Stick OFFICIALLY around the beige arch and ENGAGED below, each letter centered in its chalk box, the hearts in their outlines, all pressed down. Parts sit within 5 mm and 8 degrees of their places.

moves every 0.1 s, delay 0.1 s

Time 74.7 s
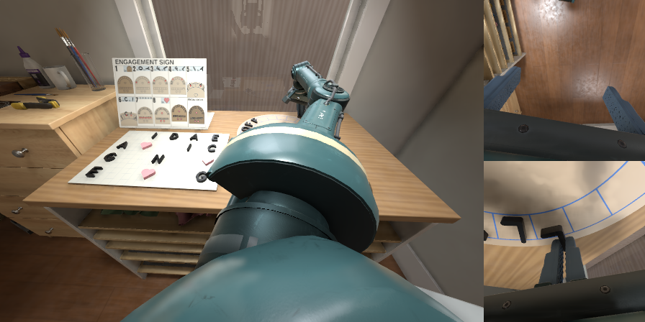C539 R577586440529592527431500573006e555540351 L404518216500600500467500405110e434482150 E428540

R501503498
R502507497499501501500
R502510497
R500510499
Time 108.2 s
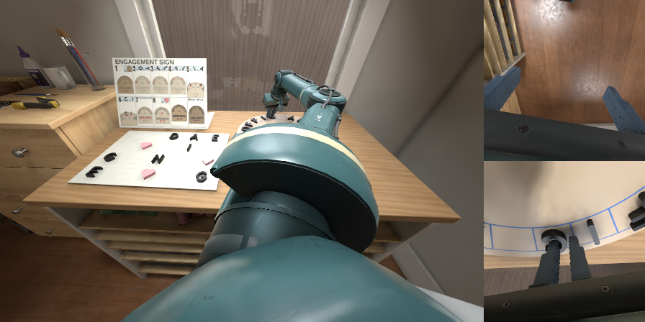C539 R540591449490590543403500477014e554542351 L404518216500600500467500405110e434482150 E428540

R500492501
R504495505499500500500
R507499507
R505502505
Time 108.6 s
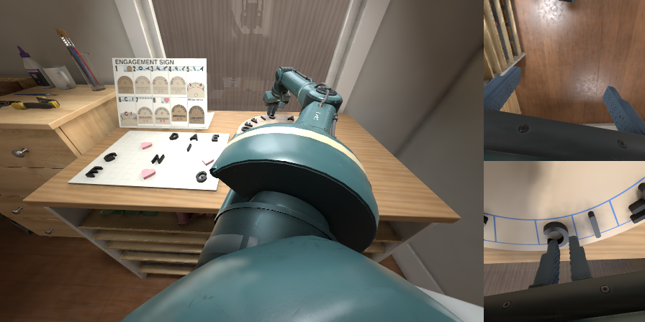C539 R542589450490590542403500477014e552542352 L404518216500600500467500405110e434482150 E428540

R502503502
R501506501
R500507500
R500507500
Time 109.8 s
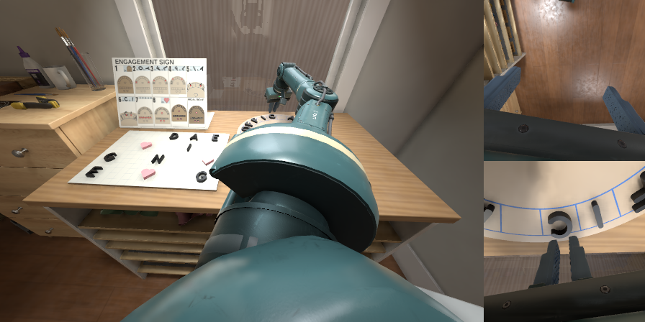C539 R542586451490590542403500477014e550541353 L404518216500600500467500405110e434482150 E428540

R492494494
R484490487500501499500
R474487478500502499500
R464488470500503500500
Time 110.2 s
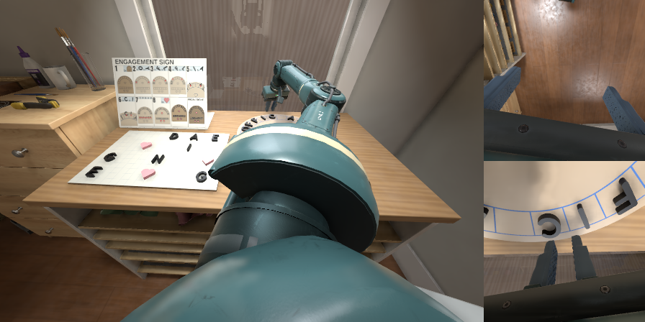C539 R537582447491590542403501477021e553541352 L404518216500600500467500405110e434482150 E428540

R457493464499504500500
R453499461499505500500
R450501460499505500500
R450501459499506500500e499500501
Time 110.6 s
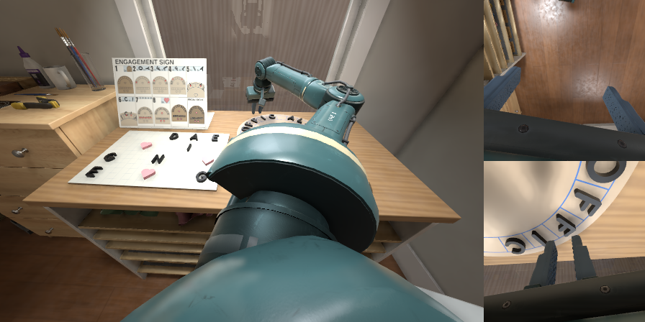C539 R518580432493590542401500484021e561539347 L404518216500600500467500405110e434482150 E428540

R450500459499506500500e492502506
R449501459499506500500e486501510
R449501459499506500500
R450500459499506500500
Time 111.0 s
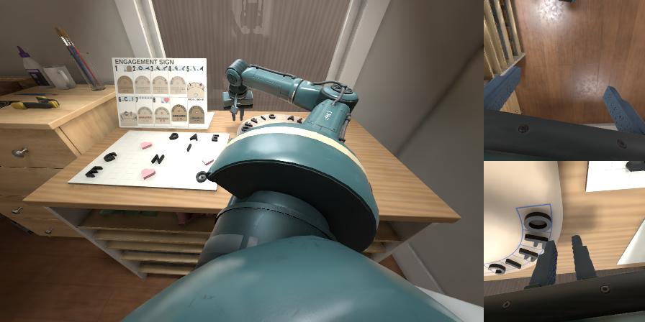C539 R495580414497591541400501492021e558539348 L404518216500600500467500405110e434482150 E428540

R450500460499506500500
R449501460499506500500
R449502460499506500500
R451504461499505501500
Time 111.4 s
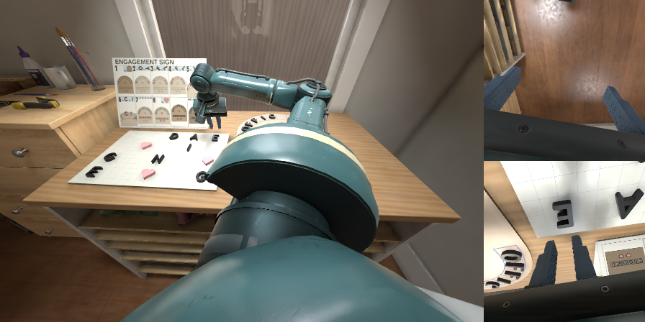C539 R473580397501592540400501501021e546539355 L404518216500600500467500405110e434482150 E428540

R456507464499504501500
R463510469
R472509477499501500500
R482507486499501500500
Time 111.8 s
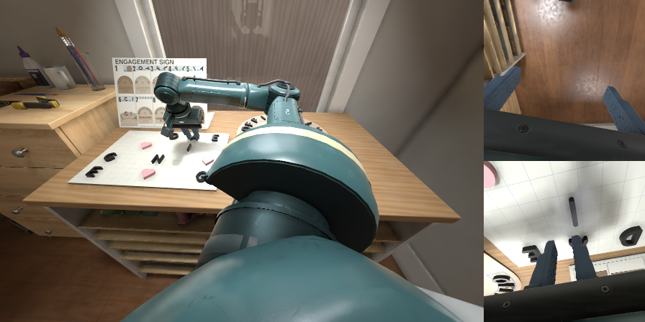C539 R454583382503592539400500506021e529541361 L404518216500600500467500405110e434482150 E428540

R492504494500501500500
R498501498
hold
hold
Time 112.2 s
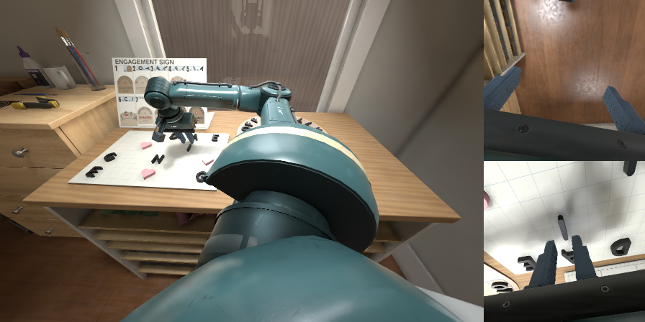C539 R451585380504592539400501508021e524542362 L404518216500600500467500405110e434482150 E428540

R499505501
R499511501500500501500
R499514501
R500513500
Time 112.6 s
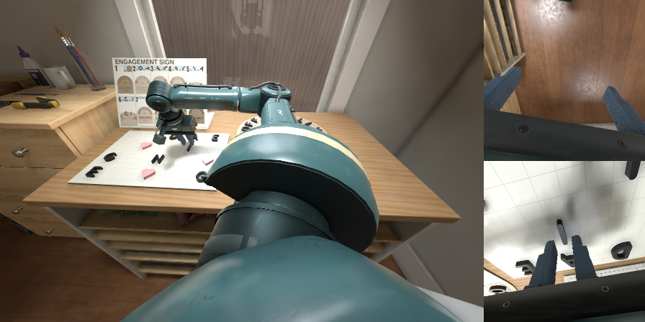C539 R451587380503592539400500508021e524542362 L404518216500600500467500405110e434482150 E428540

R500509500
hold
R500500500
hold
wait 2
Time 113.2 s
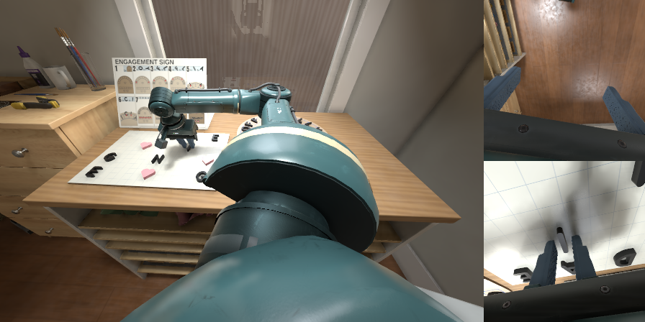C539 R451590380503592539400500508021e524543362 L404518216500600500467500405110e434482150 E428540

R500500500500500500479
hold
hold
hold
hold
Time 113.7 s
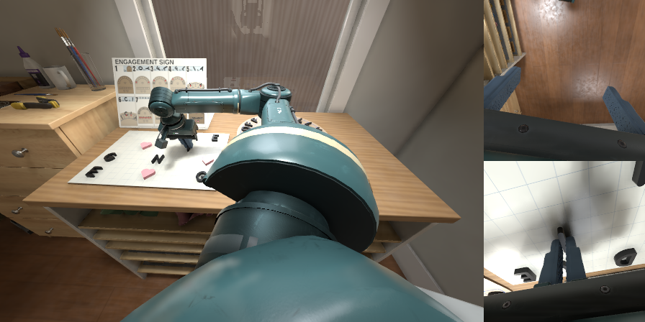C539 R451590380503592539400500508006e524543362 L404518216500600500467500405110e434482150 E428540

hold
R501497500
R502490501
R509482506
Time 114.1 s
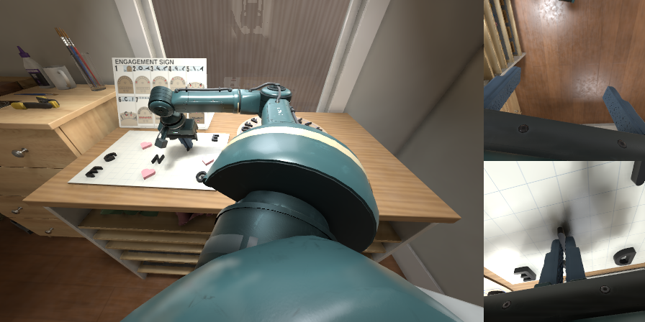C539 R451589380503592539400500508006e524543362 L404518216500600500467500405110e434482150 E428540

R520477514
R533480523500501499500
R546488531
R553495536499502500500
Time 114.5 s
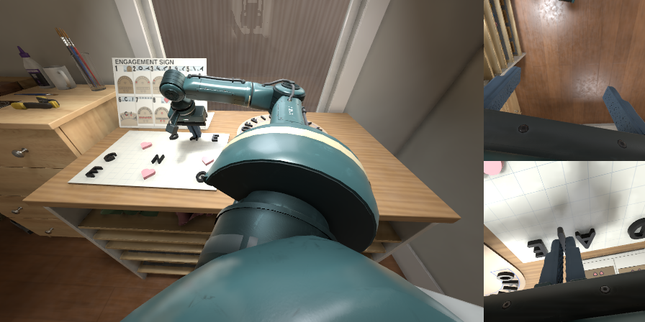C539 R462581388503592539400500508006e532541360 L404518216500600500467500405110e434482150 E428540

R555498537e542499484 Le500500500
R555500538500502500500
R555500537500502500500
R555500537500502499500
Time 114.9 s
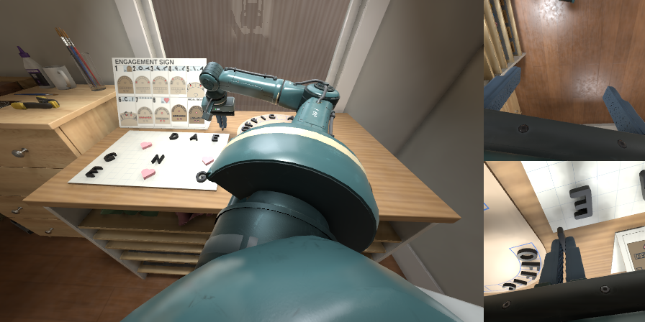C539 R486580404504592538401500511006e550540353 L404518216500600500467500405110e434482150 E428540

R554500537501502499500
R555500538501503500500
R555500537500503500500e513503491
R555500537500502500500
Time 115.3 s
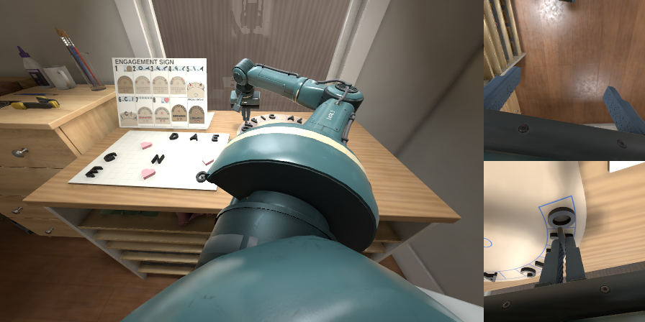C539 R511580420506592538401500515006e560538347 L404518216500600500467500405110e434482150 E428540

R554500537500502500500
R554500537
R553501538501502500500
R550505536
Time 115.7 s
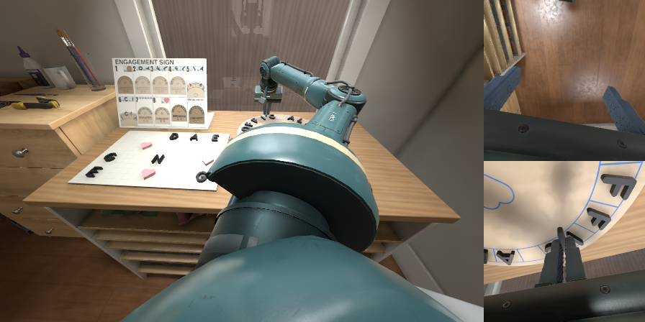C539 R535581436506592538401500517006e561539346 L404518216500600500467500405110e434482150 E428540

R544511532
R534513525500501500500
R523510518
R513507511
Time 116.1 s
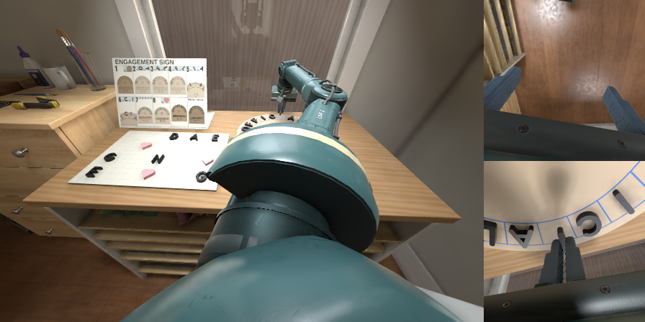C539 R554585447507592538402500519006e554540351 L404518216500600500467500405110e434482150 E428540

R504503505
hold
hold
hold
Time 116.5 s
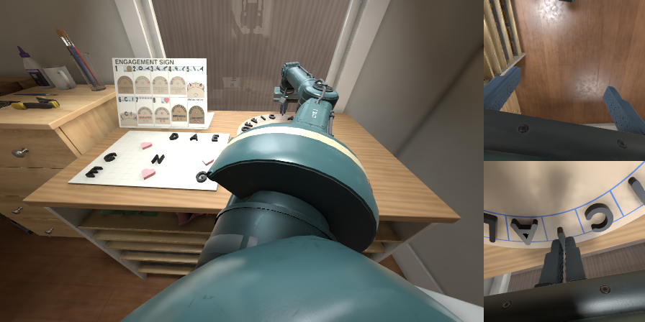C539 R556586449507592538402500519006e550540354 L404518216500600500467500405110e434482150 E428540

hold
hold
R499500500
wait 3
R500506500
R501513500
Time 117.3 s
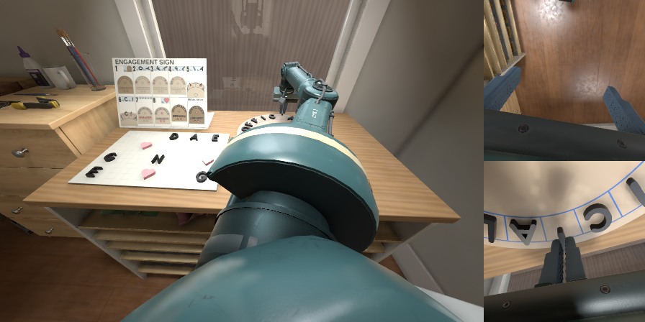C539 R556586449507592538402500519006e550540354 L404518216500600500467500405110e434482150 E428540

R501514500
R500510500
R500505499
hold
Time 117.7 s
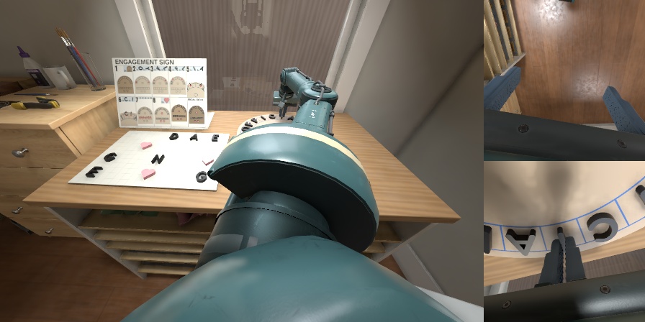C539 R556591449507592538402500519006e550541353 L404518216500600500467500405110e434482150 E428540

R500502500
hold
hold
R500501500500500500500
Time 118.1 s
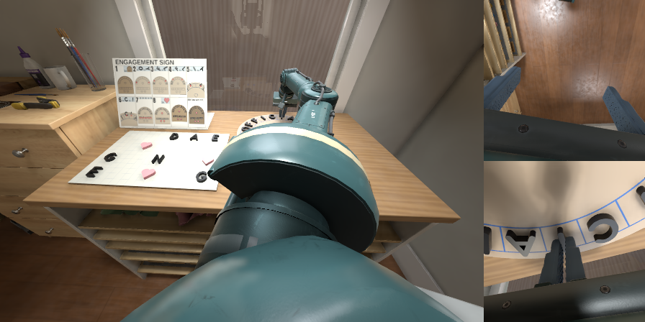C539 R556591450507592539402500519006e550541354 L404518216500600500467500405110e434482150 E428540

hold
hold
hold
R500500500
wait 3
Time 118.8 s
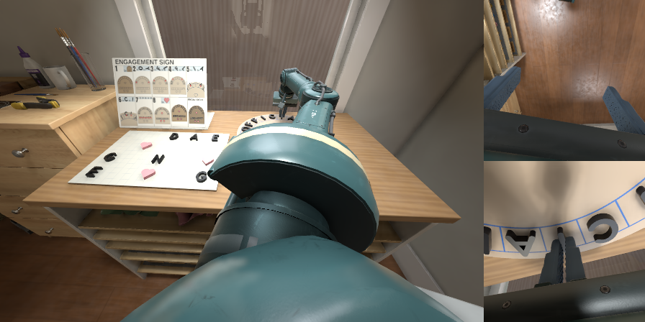C539 R556591449507592539402500519006e551541353 L404518216500600500467500405110e434482150 E428540

R500500500500500500510
R500500500500500500508
hold
hold
hold
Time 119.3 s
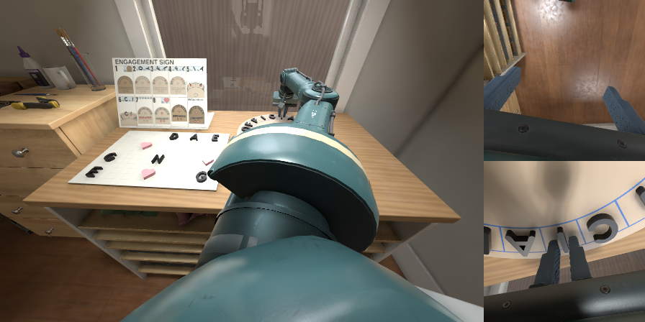C539 R556591449507592539402500519014e551541353 L404518216500600500467500405110e434482150 E428540

R500497500
R500493500
R497493501
R492496504
R491500505
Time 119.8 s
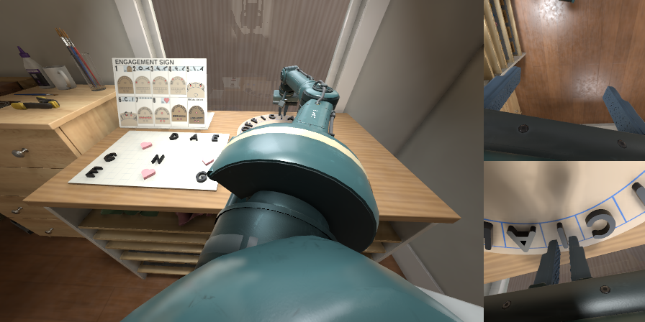C539 R556589450507592539402500519014e550541353 L404518216500600500467500405110e434482150 E428540

R495503503
R500505501
R500507500500499500500
R500506500
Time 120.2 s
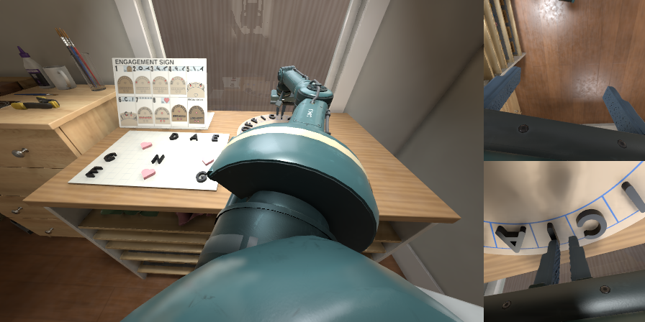C539 R554590451507592539402500519014e547541355 L404518216500600500467500405110e434482150 E428540

R500506500499500500500
R500499500
R500487500
R500483500
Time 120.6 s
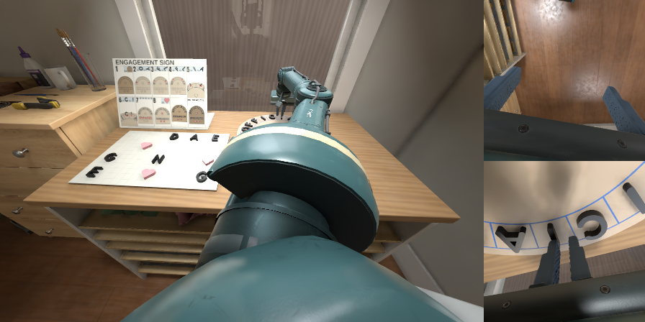C539 R554590451508592539402500519014e547541355 L404518216500600500467500405110e434482150 E428540

R500490499
hold
hold
hold
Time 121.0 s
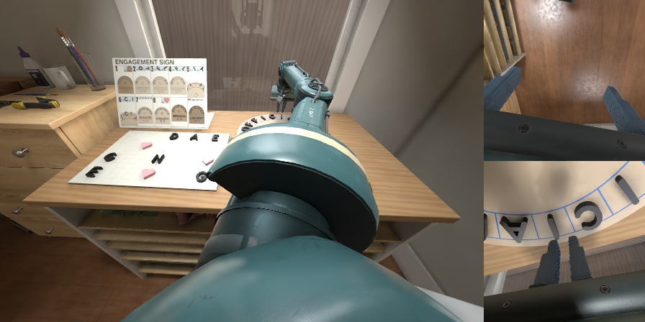C539 R554585451507592538402500519014e547540355 L404518216500600500467500405110e434482150 E428540

hold
hold
R501500500
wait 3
B502501495
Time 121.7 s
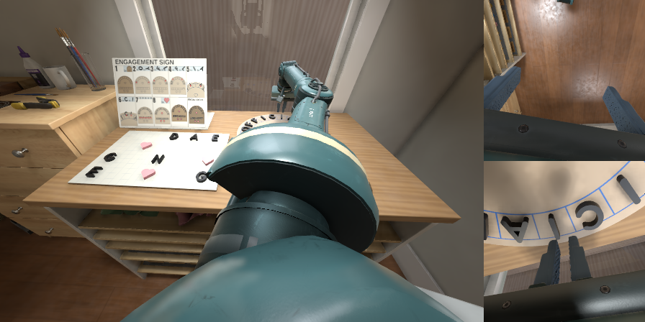C539 R554585451507592538402500519014e547540355 L404518216500600500467500405110e434482150 E428540

B508504482
B515507465
B521509450
B526511440
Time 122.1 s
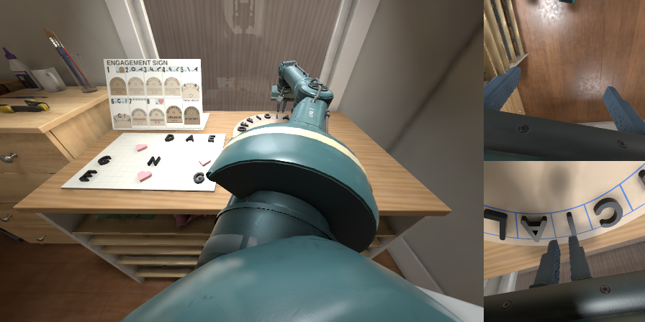C539 R554585451507592538402500519014e547540355 L404518216500600500467500405110e434482150 E428540

B528512435
B528512436
B525511442
B521509452
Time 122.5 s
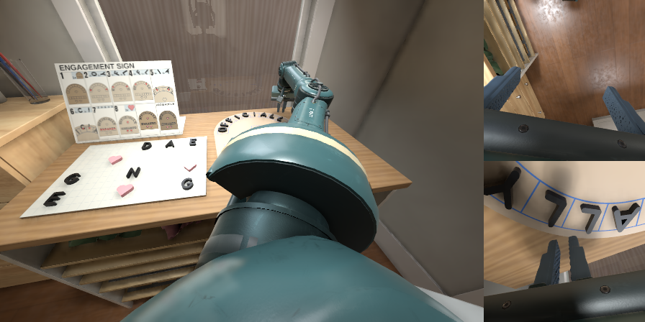C539 R554585451507592538402500519014e547540355 L404518216500600500467500405110e434482150 E428540

B514507466
B507503483
hold
hold
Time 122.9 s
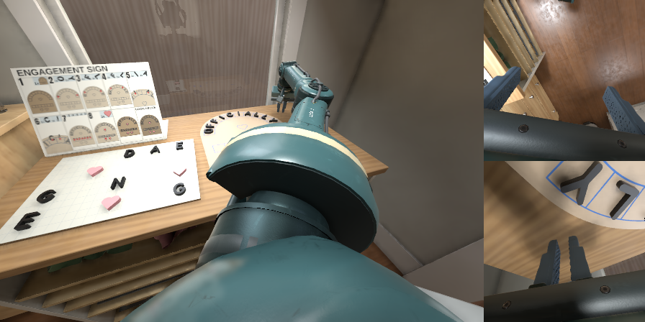C539 R554585451507592538402500519014e548540355 L404518216500600500467500405110e434482150 E428540

hold
hold
hold
R493495494500500500526
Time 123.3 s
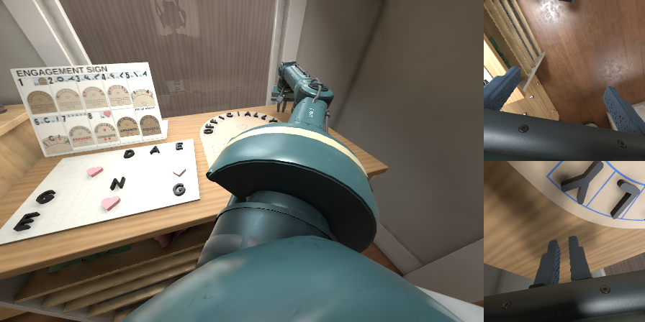C539 R554585451507592538402500519014e547540355 L404518216500600500467500405110e434482150 E428540

R484490487
R473488477499499500500
R464490469498498500500
R456494463498497500500
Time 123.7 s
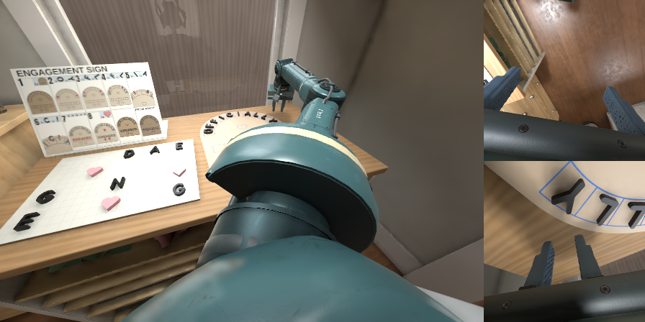C539 R547582445507592538402500518034e554539351 L404518216500600500467500405110e434482150 E428540

R451498459497497500500
R449501457497497501500
R449501457497497501500
R449501457496497501500e498503502
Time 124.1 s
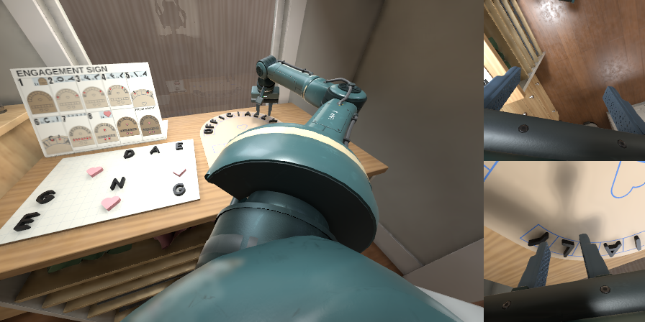C539 R526580429505593536401500514040e562538346 L404518216500600500467500405110e434482150 E428540

R448501457496496501500
R448501458496495501500
R448501457495496500500
R447500457495496500500
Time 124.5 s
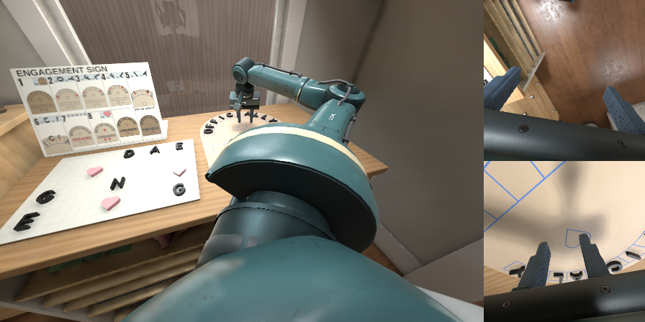C539 R504581410503595531400500508040e560538347 L404518216500600500467500405110e434482150 E428540

R448501458496495500500
R449501458496495501500
R449501458496495501500
R449500457495495500500
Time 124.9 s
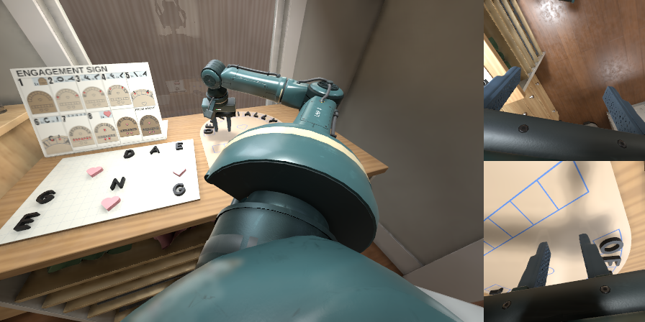C539 R480581392500597525400500501040e550539353 L404518216500600500467500405110e434482150 E428540

R449500457495495500500
R449501458496496500500
R449501458496496500500
R449500458496495500500e447502507 Le500500500
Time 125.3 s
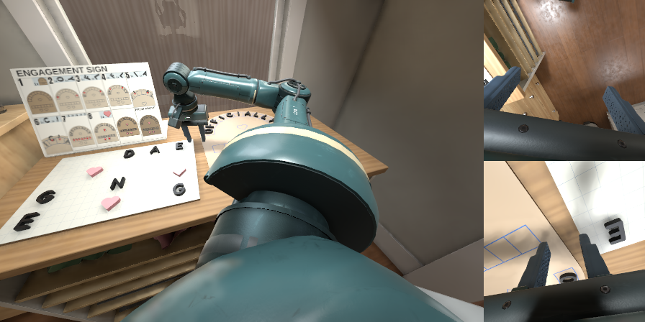C539 R458581374499598519400500495040e532540360 L404518216500600500467500405110e434482150 E428540

R449500458496495500500e446500503
R449500457496495500500e444500500
R449501457496495500500
R449500458496496500500
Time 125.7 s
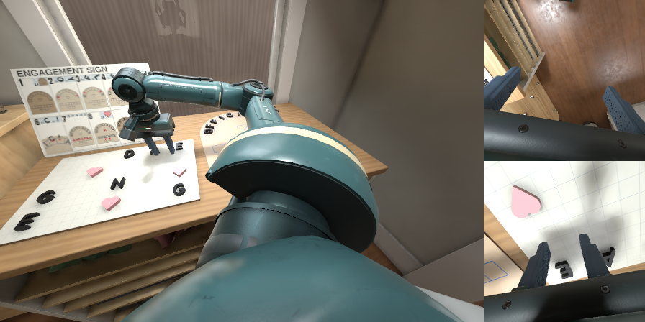C539 R435581355499599513401500487040e508541362 L404518216500600500467500405110e434482150 E428540

R449500458496496500500
R450501458496496500500
R450500457497496500500e447497476
R449500457497496500500
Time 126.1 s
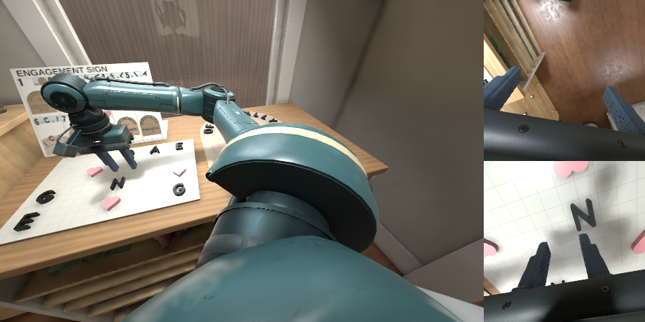C539 R413581337499600507402500481040e483542356 L404518216500600500467500405110e434482150 E428540

R449500458497496500500
R449502458497497500500
R450502459498497500500
R455505463498497500500
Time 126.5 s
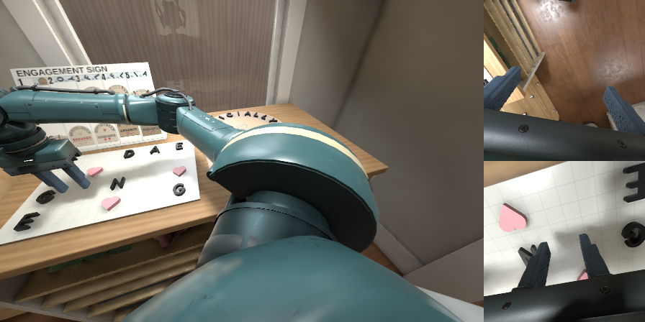C539 R390581319500600502403501476040e460541341 L404518216500600500467500405110e434482150 E428540

R461508468
R470509477499499501500
R480507485499499501500
R490503494
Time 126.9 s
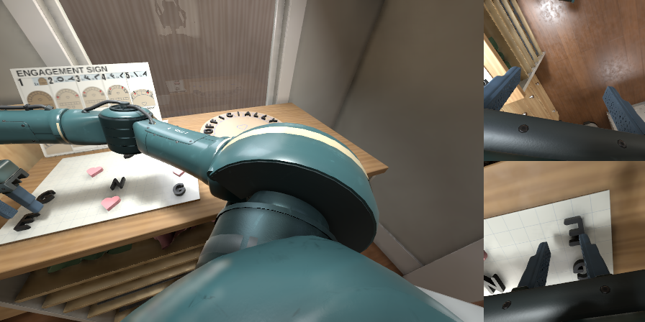C539 R373584304501600500404501473040e445540321 L404518216500600500467500405110e434482150 E428540

hold
hold
hold
R499506502
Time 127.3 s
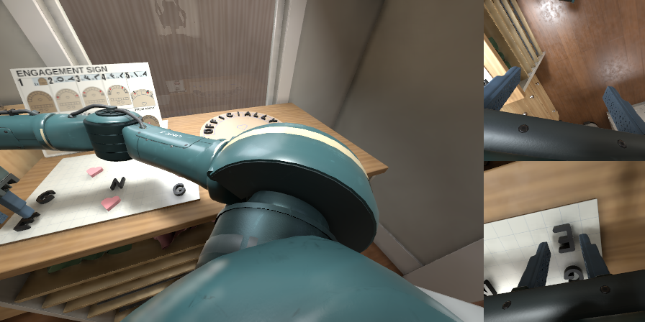C539 R370585303500600500404500473040e443540318 L404518216500600500467500405110e434482150 E428540

R498512503
R498516503
R499515501
R500509500
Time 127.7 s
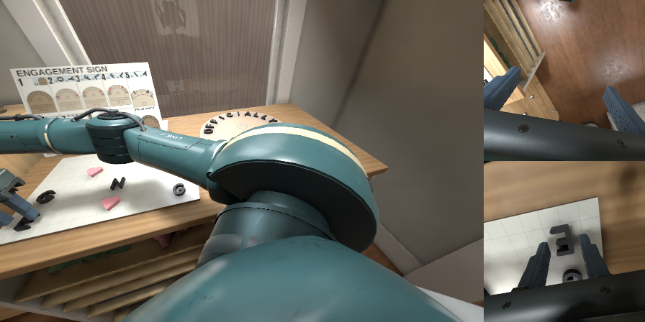C539 R370589304500600500404500473040e443542317 L404518216500600500467500405110e434482150 E428540

hold
hold
R500500500500501500460
hold
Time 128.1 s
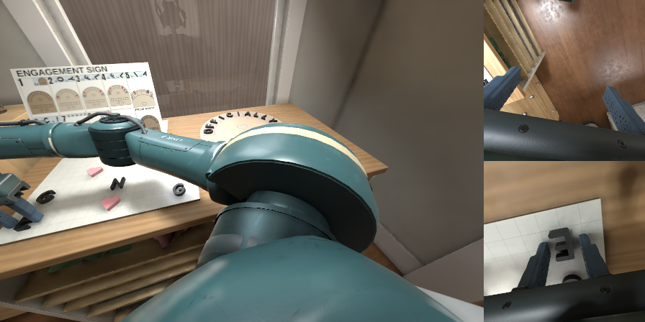C539 R370591304500600500404500473040e443544318 L404518216500600500467500405110e434482150 E428540

hold
hold
hold
R500500500
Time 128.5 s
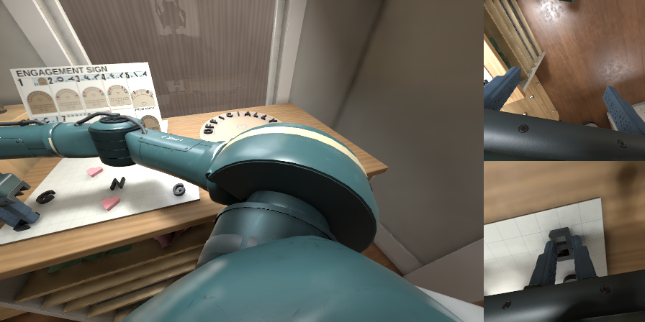C539 R370591304500600500403500474021e443544317 L404518216500600500467500405110e434482150 E428540

R500499500
R502494502e501493504
R505487504
R514480510
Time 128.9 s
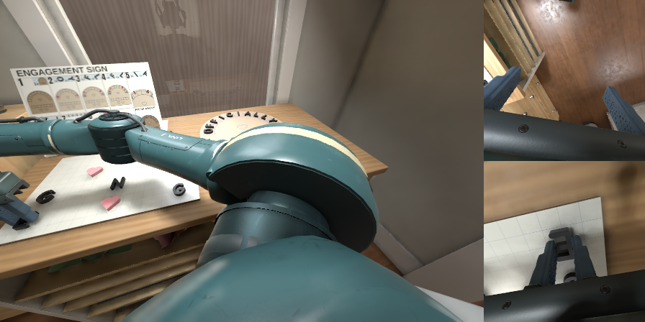C539 R370589304500600500403500474021e444542318 L404518216500600500467500405110e434482150 E428540

R525478518500499500500
R537484528
R547492534
R552497538
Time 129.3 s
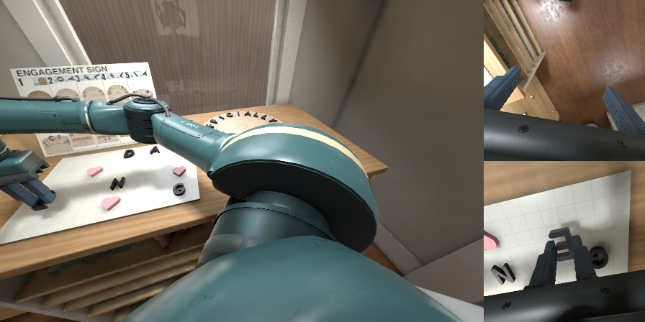C539 R383582313499600500404499473021e452540332 L404518216500600500467500405110e434482150 E428540

R553499538e549503544
R553501538500499499500e550500538
R553501538
R553501538
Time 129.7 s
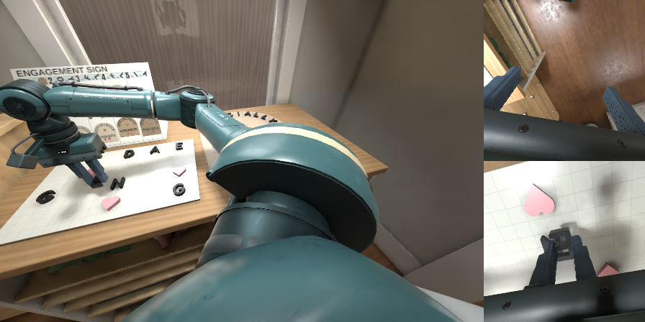C539 R406581329499600500404499472021e473542351 L404518216500600500467500405110e434482150 E428540

R552500537
R552500537500499499500
R552500538
R553501538
